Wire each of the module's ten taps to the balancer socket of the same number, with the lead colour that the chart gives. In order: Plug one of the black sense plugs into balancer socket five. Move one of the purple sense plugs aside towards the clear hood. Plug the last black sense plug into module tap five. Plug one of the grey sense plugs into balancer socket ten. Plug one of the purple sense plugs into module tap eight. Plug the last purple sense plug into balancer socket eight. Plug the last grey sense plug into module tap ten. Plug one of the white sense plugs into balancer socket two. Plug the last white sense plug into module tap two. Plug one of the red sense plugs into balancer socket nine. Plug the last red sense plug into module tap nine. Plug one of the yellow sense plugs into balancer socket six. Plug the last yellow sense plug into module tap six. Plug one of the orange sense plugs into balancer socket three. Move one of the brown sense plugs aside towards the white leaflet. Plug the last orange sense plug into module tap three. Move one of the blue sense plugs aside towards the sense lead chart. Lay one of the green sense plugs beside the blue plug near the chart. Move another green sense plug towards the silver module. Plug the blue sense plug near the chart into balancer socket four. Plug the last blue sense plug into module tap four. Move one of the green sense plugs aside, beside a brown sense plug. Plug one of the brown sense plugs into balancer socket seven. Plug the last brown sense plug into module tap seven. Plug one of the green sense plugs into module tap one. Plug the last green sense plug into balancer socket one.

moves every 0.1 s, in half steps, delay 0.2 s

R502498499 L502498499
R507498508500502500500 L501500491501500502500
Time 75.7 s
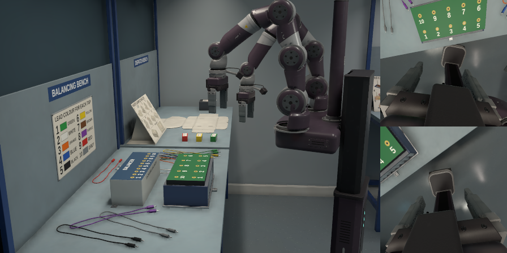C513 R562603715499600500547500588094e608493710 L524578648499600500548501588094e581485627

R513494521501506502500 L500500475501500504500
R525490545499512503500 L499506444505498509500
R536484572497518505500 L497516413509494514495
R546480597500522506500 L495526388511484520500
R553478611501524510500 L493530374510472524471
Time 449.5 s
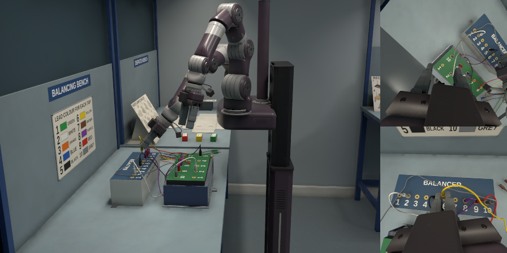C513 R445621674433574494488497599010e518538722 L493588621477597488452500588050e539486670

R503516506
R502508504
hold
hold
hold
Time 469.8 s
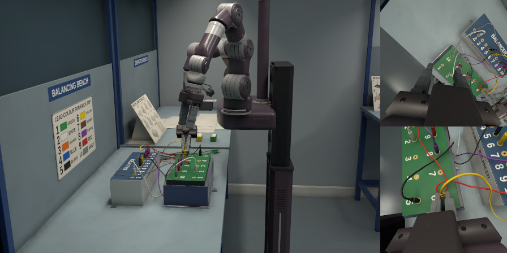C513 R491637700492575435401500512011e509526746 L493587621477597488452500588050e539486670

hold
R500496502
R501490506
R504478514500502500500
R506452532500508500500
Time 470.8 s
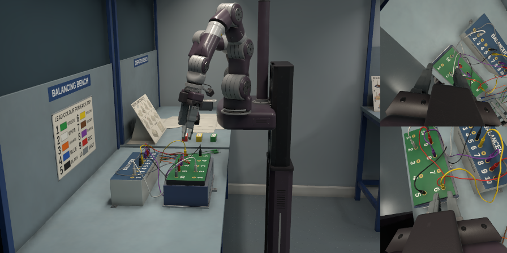C513 R492620711484576437403500525019e516512754 L493587621477597488452500588050e539486670

R453454566507586489500
R441484565509588487500
R437498565514580482500
R439498565517568474506
R441498563519548468500
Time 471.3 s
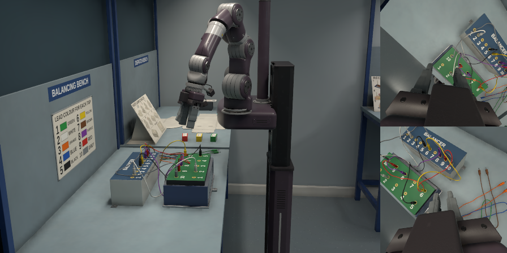C513 R482606727455581463440503580019e533497763 L494587621477597488452500588050e539486670

R442500561518528464500
R441502563520518462505
R435514568528504459500
R434530574538488458504
R441538567549458470500
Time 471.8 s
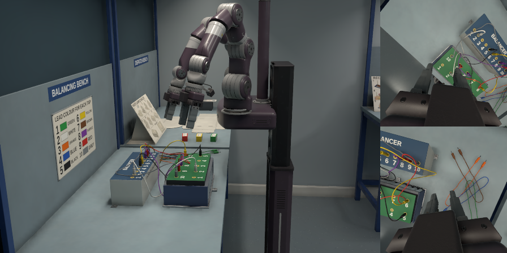C513 R469606740471595488468502595030e525497763 L493587621477597488452500588050e539486670

R452540556555432488506
R459538545558416498500
R464538540558412498503
R464542536560412493500
R461544532559414491504
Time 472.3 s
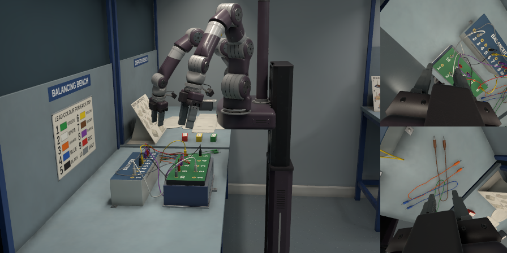C513 R454617757487595527426472562043e506509757 L493587621477597488452500588050e539486670

R459546531559414491500
R459548529559412489503
R459554531557412488500
R457560529555412488500
R453568533551416488500e471582509
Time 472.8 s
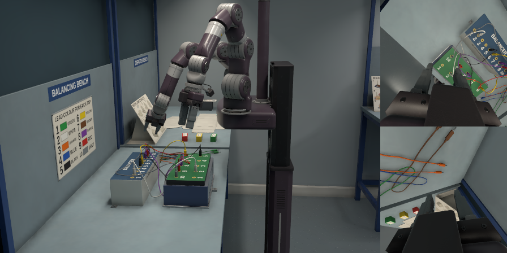C513 R443629765463575554407471477050e499525749 L493587621477597488452500588050e539486670

R451576534545420491500e468586524
R455582533534430498500
R465582530523444507500
R478564521511464509500
R493548511505482506500
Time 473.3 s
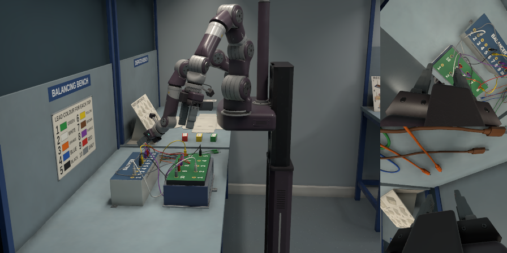C513 R431648774433558546443499418050e492547753 L493587621477597488452500588050e539487671

R498526504
hold
hold
hold
R502506502500498500473
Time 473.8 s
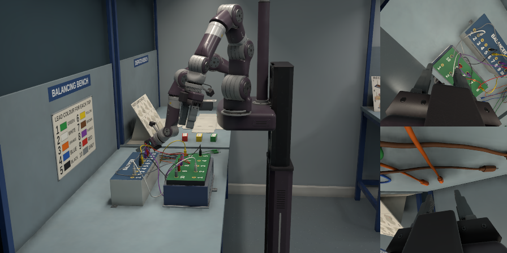C513 R429657776426554540453501412050e491559758 L493587621477597488452500588050e539487671

R502516500
R502530500
R502538500498500502500
R504536500
R504526502
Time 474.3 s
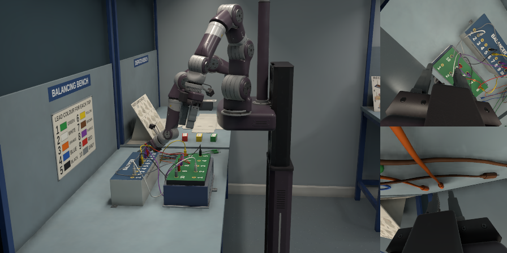C513 R429661775426554539454501411023e491563758 L493587621477597488452500588050e539487671

R504516502
R502508500
R502508500500498498477
hold
hold
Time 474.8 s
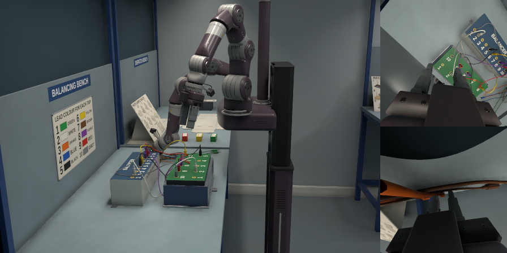C513 R429666775425553539454500411021e491569758 L494587621477597488452500588050e539487671

hold
hold
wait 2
R502500504
R506486499498502496500
R516456482497506494500
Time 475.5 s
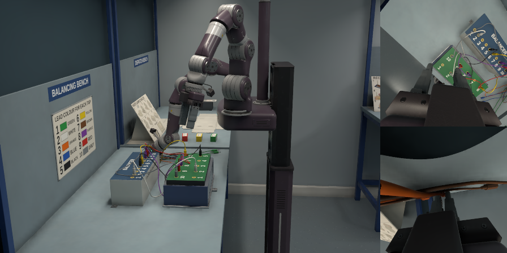C513 R429666775425553539454500411010e491569757 L494587621477597488452500588050e539487671

R530426460495514492500
R546410441492524487500
R556406427488532481500
R558410423483536478500
R558418425481538476500
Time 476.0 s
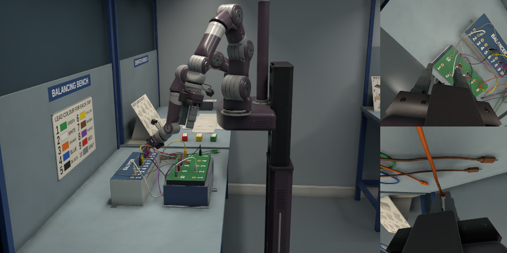C513 R436651766434561544444499417010e493553750 L493587621477597488452500588050e539487671

R556422429479542476500
R558424429475544477500
R564426422471548477500
R569430414465550478500
R577446401462554480500
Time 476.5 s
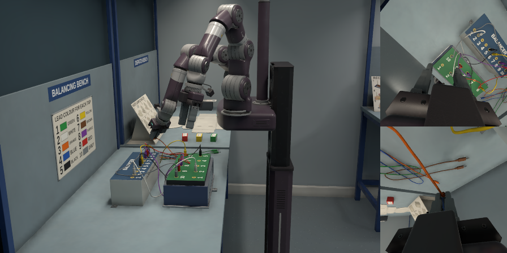C513 R449632748460578548422498438010e501528739 L493587621477597488452500588050e539487671

R578466391458558483500
R565486376454560487500
R543498366451560491500
R520504359449558498500
R502504357450558502500
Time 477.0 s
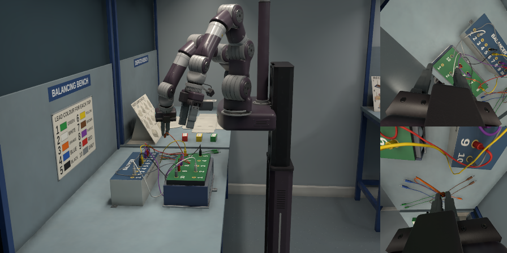C513 R468621718494596526401497487010e508516735 L493587621477597488452500588050e539487671

R494504354453556507500
R490504354455556513500
R480500355458554517500
R464492361460550521500
R436482376462548522500
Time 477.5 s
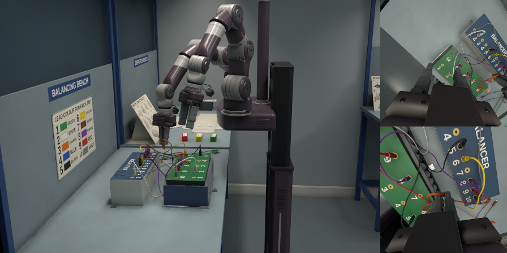C513 R467623681492599489408497538010e510522727 L493587621477597488452500588050e539487671

R412476393466544524500
R398486415471540525500
R402504434476536523500
R435532463484526518500
R474548485489516513500
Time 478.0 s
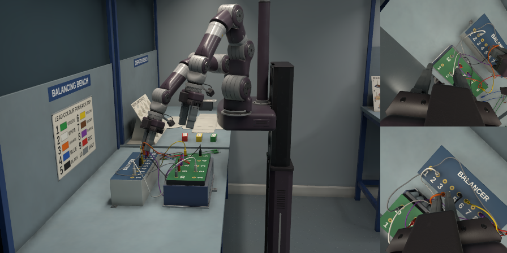C513 R447620653466590471430497572010e508536718 L493587621477597488452500588050e539487671

R498542498493508509500
R504526502
R504512502
R502506502
R500502502
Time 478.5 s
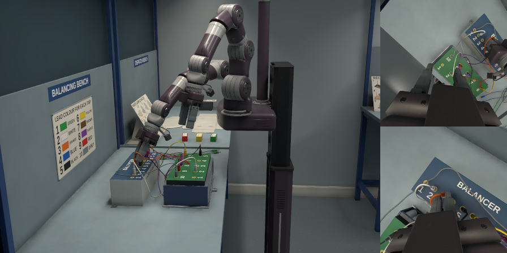C513 R441629650457585469438497579010e507550715 L493587621477597488452500588050e539487671

hold
R502498502
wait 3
R506502503498500500500
R509504505496500500500
R509506505496500500500
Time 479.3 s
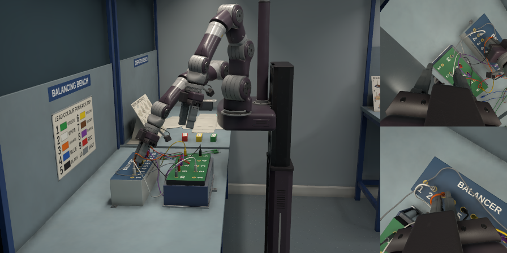C513 R441630650457585469438497579010e507551715 L493587621477597488452500588050e539487671

R506506503496500500500
R504508502
R500504500
R498504500
R498504500
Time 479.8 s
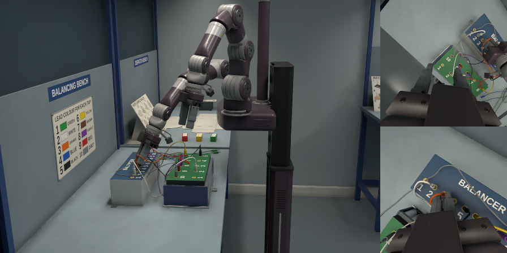C513 R443632650457584467438499579010e507550716 L493587621477597488452500588050e539487671

R500506500498500502500
R502508502
hold
hold
hold
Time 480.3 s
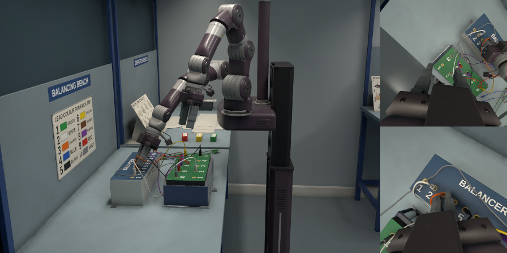C513 R442633650456583466438499579010e507552716 L493587621477597488452500588050e539487671

R500508502
R500512502
R500518502
R500518502
R502522502
